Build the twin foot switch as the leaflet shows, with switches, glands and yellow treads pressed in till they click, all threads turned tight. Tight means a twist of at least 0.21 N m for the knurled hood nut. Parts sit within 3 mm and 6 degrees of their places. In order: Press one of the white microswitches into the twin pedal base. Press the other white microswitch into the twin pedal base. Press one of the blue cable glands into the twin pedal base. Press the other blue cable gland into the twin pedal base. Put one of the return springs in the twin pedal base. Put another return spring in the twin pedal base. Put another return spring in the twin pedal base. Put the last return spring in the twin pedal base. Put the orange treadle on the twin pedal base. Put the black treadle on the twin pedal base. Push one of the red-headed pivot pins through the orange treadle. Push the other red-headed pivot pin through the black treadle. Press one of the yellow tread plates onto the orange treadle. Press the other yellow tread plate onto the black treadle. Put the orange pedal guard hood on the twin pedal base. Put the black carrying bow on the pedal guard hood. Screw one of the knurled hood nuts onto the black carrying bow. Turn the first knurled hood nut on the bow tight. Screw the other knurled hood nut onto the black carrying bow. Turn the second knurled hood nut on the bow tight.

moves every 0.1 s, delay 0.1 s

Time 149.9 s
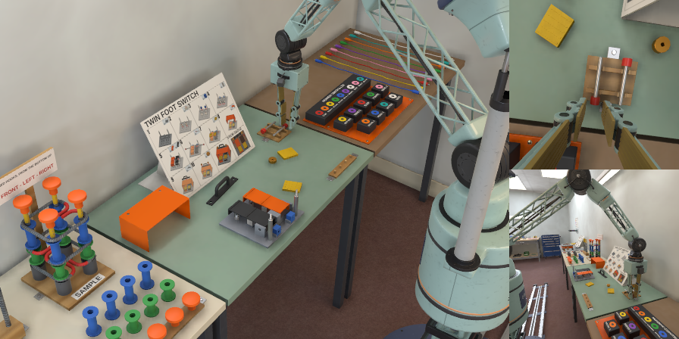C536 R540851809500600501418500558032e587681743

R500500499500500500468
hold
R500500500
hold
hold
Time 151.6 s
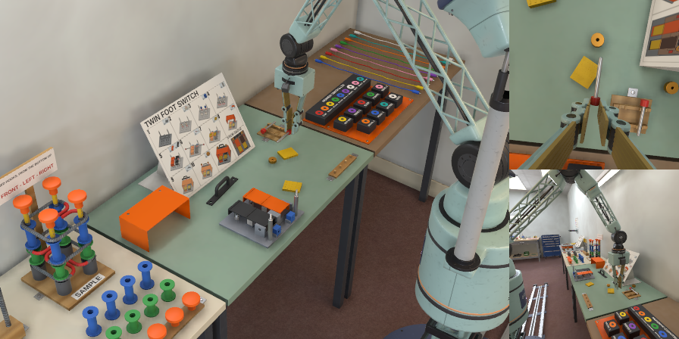C536 R543840777499600503418498558016e588660723

R505497447
R505498447
R505498447
R505500447
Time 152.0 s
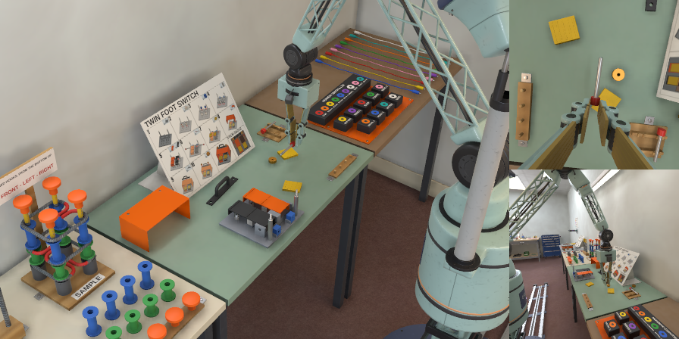C536 R545839754500600503418498558016e587652711

R505501447
R505502447
R505503447
R505504447
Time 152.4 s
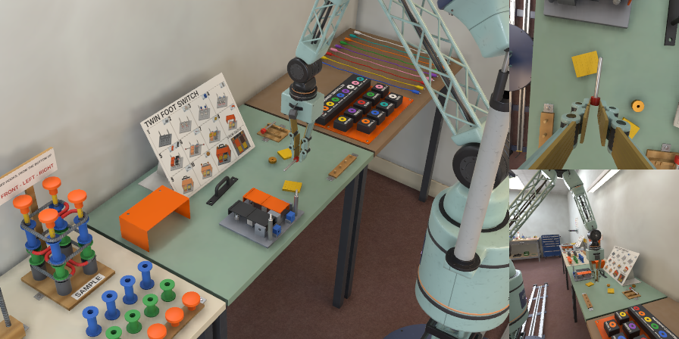C536 R547840734500600503418498558016e585648703

R505507449498501499500
R504508454
R503509460
R503511468
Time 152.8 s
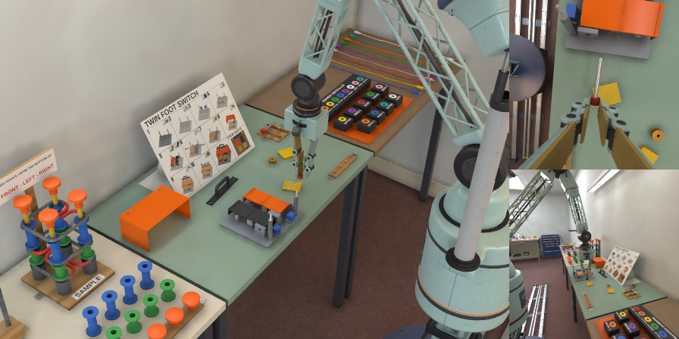C536 R549843712500600502419499558016e579646690

R502512476
R501511486
R501509492
R500506497
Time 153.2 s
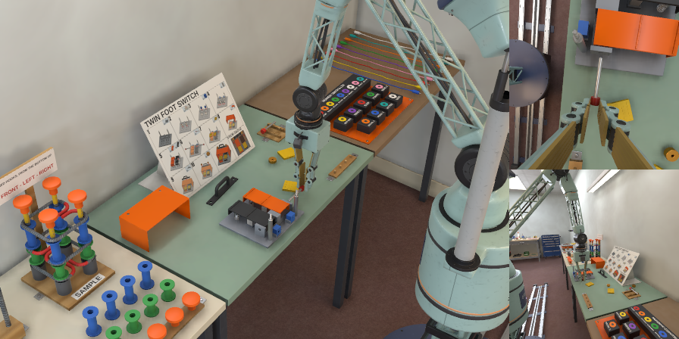C536 R550847704501600501419500558016e574648688

hold
hold
hold
R499500499
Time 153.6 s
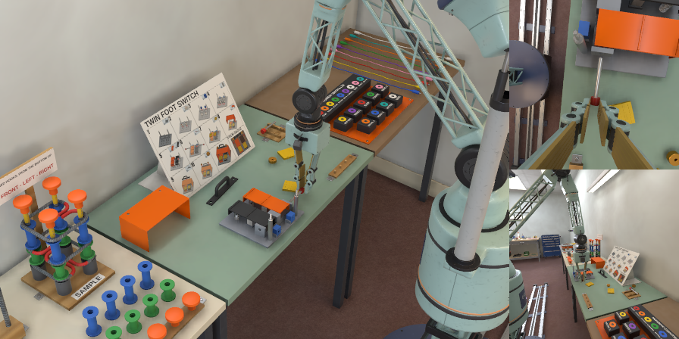C536 R550848704501600501419500558016e574649689

R498500498
R497500496500501500500
R496500494
R496500493
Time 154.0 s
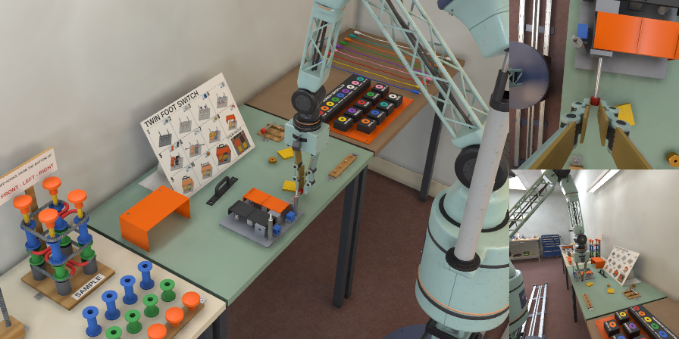C536 R549848703501600501419500559016e573649687

R496500494
R496500495499500501500
R497500496
hold
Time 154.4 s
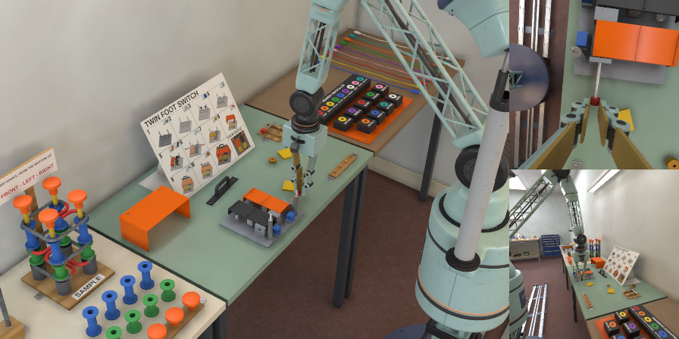C536 R548848701500600500419500559016e572649686

hold
R500500500
hold
R499500499
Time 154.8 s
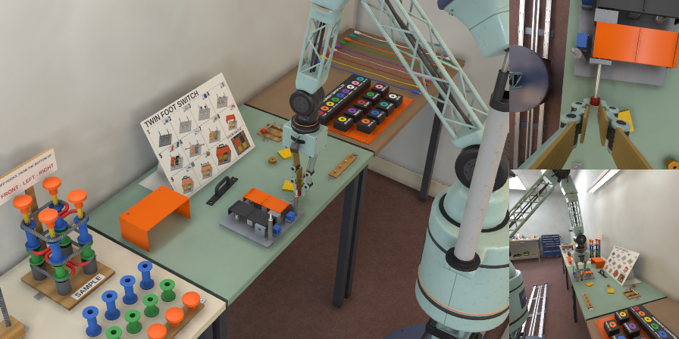C536 R547848700500600500419500559016e572649686

R497500497
R495500493
R492500489
R490500486
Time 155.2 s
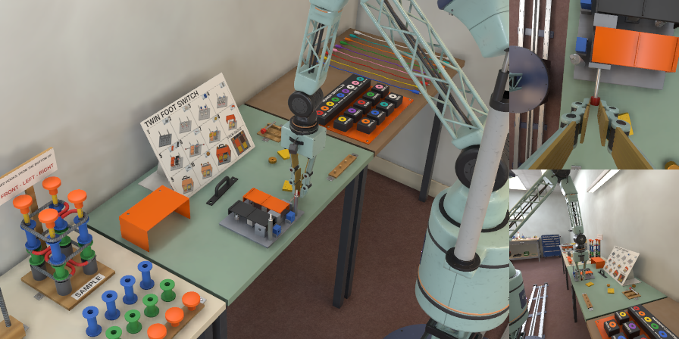C536 R546848698500600500419500559016e571649685

R489500485
R489500485
R491500486
R492500488
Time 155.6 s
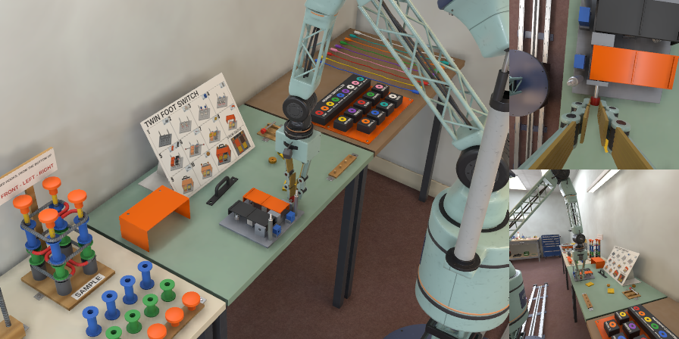C536 R541848692500600501419500559016e568649679

R494500491
R495500493
R496500495
R497499497
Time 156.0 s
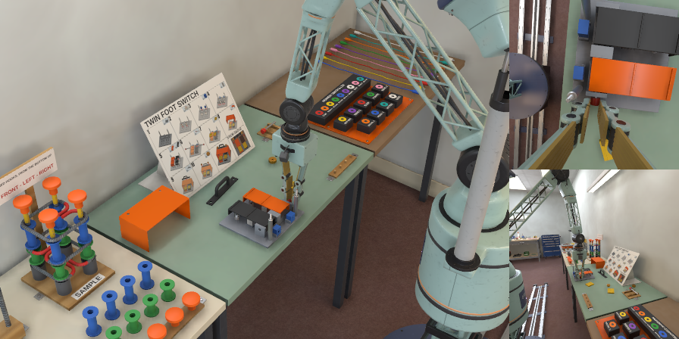C536 R539848688500600500419500559016e567649676

hold
hold
R499500500500500500500
hold
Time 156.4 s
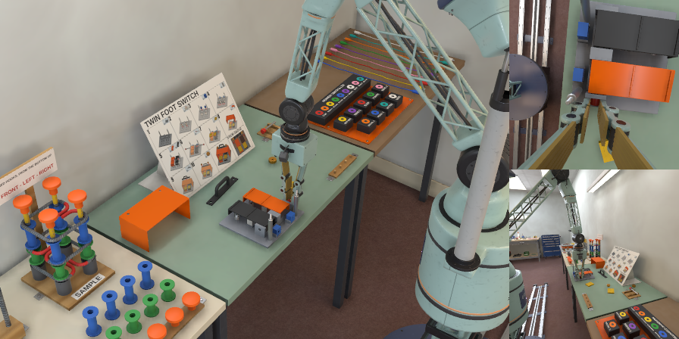C536 R538848688499600500419500559016e567649676

hold
R500500499
hold
R500500499500500500512
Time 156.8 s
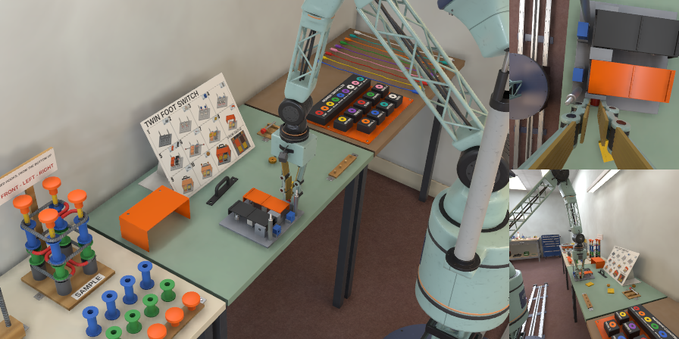C536 R538848688500600500419500559016e566649675

hold
hold
hold
hold
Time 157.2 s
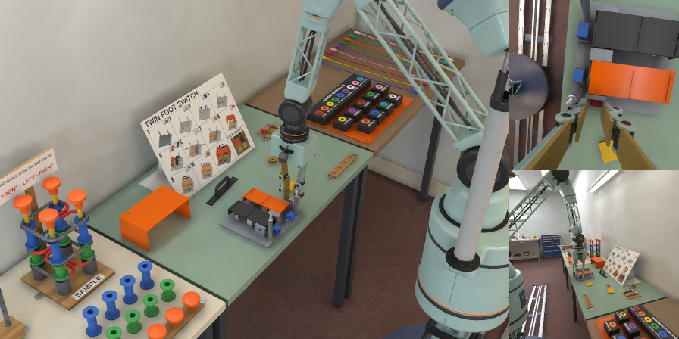C536 R538848687500600500419500559028e566649675

hold
hold
hold
R500492500
R500484502500500500504
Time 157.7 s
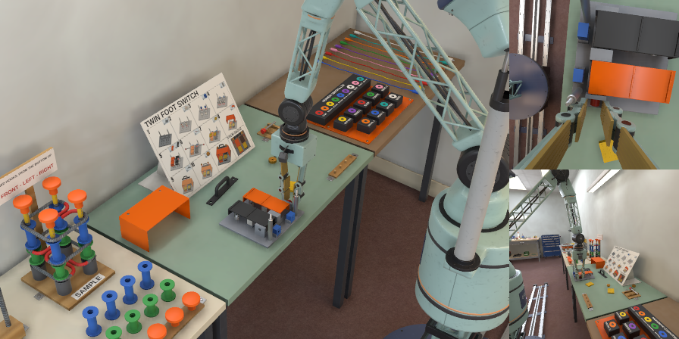C536 R538848687500600500419500559028e567649675

R498481509
R496484518
R493486531
R492487541
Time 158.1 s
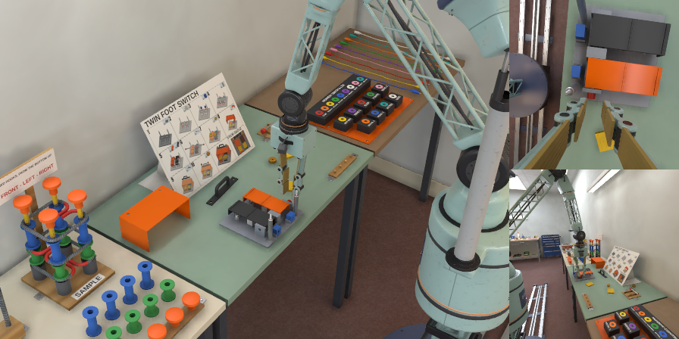C536 R537840693500600500419500559032e574644677

R489491549
R488493552
R488495553501499500500
R488496553
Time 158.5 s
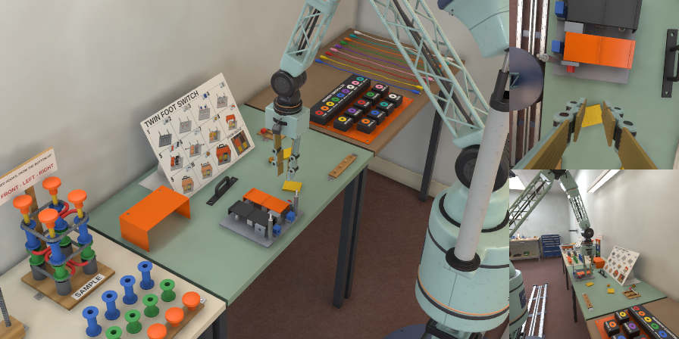C536 R533836711500600499419501559032e577645686

R489497552
R489499552
R488500553
R488501553
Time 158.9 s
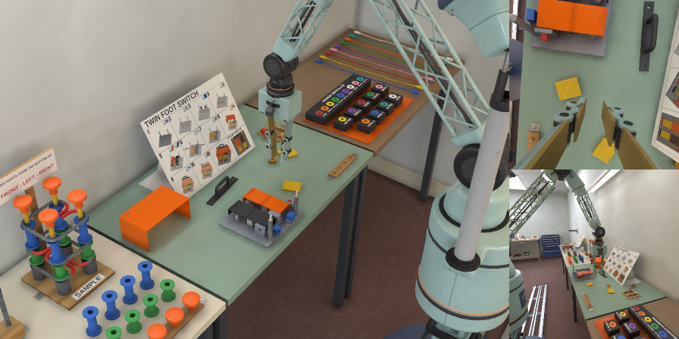C536 R528835733501600498419502558032e578650697

R489502552
R488503552
R488503553
R488505553
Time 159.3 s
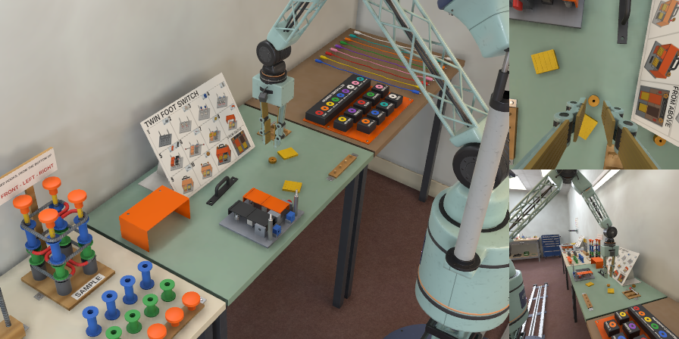C536 R522835758501600498419502558032e577660712

R489507552502499501500
R488508550
R489509547
R491511540
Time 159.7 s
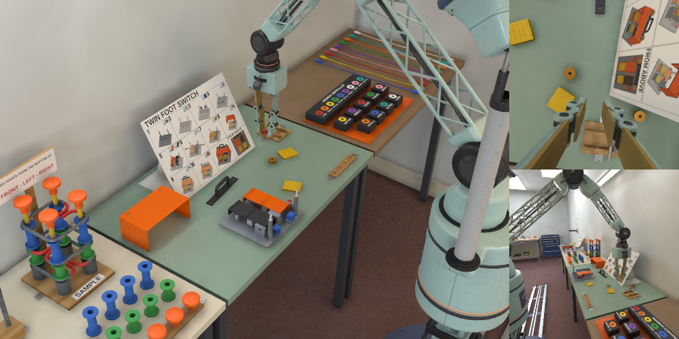C536 R518838780501600498418502557032e576671724

R493512531
R494512524
R496512514
R498510507
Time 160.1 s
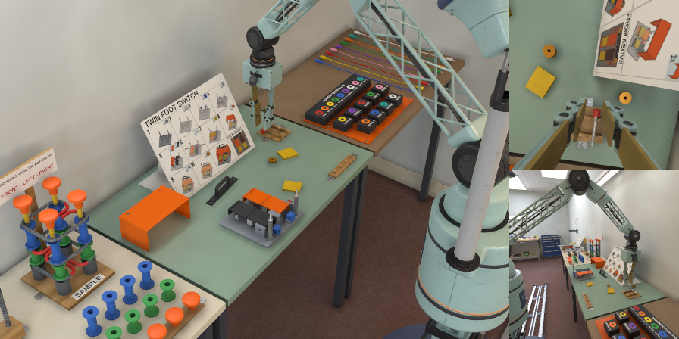C536 R515842792501600498418502557032e574678730

R499506502
hold
hold
R500500500
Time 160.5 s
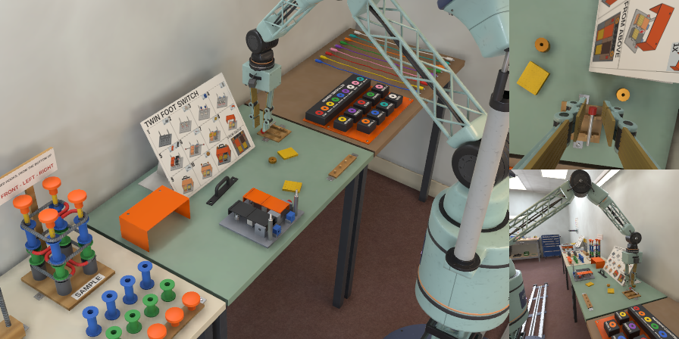C536 R515844794500600500418500557032e574679731

R500502500
R500506499
R501511499
R501513499
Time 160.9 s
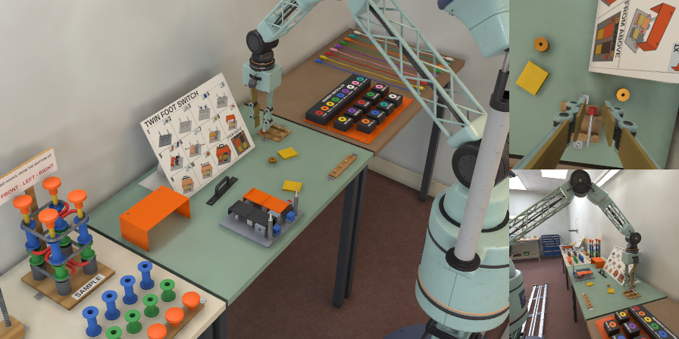C536 R515845794500600500418500557032e573680731

R501512500
R500510500
R500507500
hold
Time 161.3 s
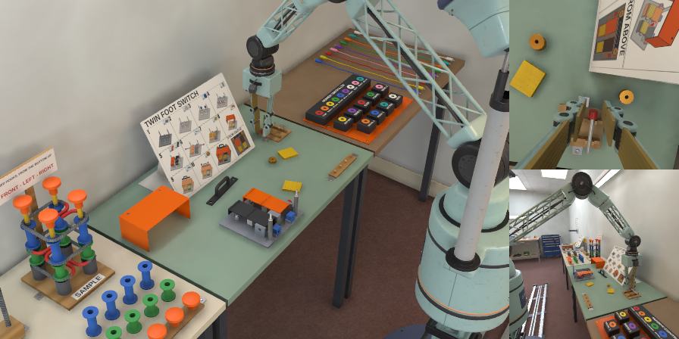C536 R515851793500600500418500557032e572683733

hold
R500500500501500500468
hold
hold
